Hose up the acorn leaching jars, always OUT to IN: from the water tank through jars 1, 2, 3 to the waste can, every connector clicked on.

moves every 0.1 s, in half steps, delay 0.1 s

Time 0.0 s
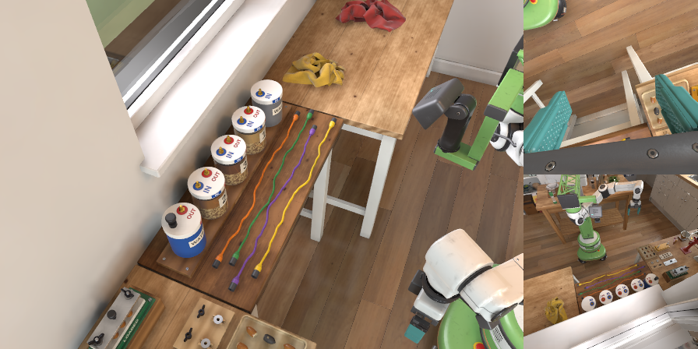C552 R568726337500600500441500419094e642686368

hold
B502500500
B508502500
B517503500
B524505500
B531506500
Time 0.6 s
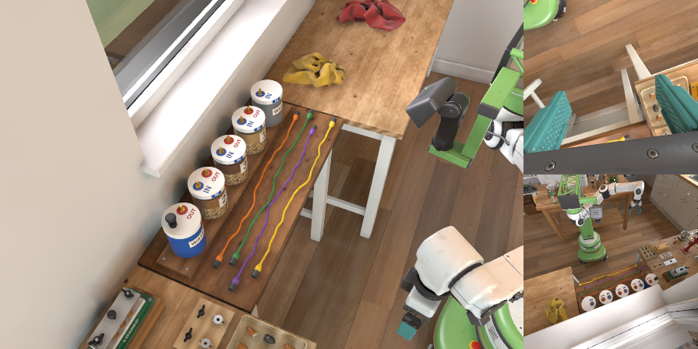C552 R563726340500600500441500419094e639686370

B536507500
B540508501
B543508501
B544509500
B544509500
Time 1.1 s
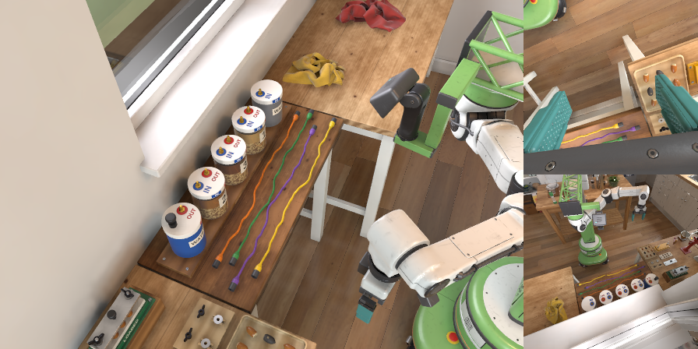C552 R544726349500600500441500419094e620686378

B541508500
B537507500
B532506500
B526505500
B518503500
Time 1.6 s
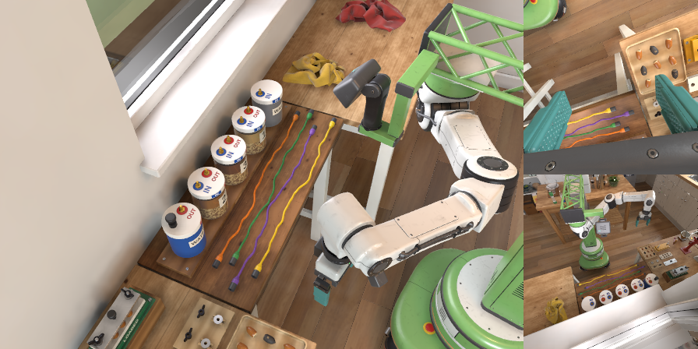C552 R525726357500600500441500419094e601686388

B510502500
hold
hold
hold
hold
